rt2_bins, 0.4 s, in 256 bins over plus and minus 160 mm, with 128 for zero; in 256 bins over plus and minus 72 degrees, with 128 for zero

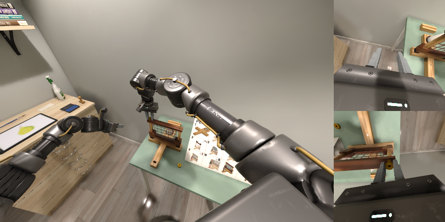R 675 -141 1015, 0 0 -100, 59 81 0, 21. L 732 62 978, 50 -51 -70, -71 -71 0, 43. Base. Head -23 39. Camera 129 -33 1521, 71 -30 -63, -39 -92 0

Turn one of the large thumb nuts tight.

0 128 128 128 128 128 128 182 128 128 128 128 128 128 155 128 128 128 128 128
